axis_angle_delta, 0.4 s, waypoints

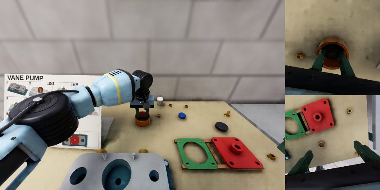R 370 -390 184, 0 -1 -100, -5 -100 1, 110. L 638 1 36, 1 -1 -100, 1 100 -1, 36. Base. Camera 236 0 408, 86 0 -51, 0 -100 0

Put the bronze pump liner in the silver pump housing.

right position: 0.0 0.0 0.0
left position: 0.0 0.0 -0.3; gripper: 5.5
base: 0.0 0.0 0.0
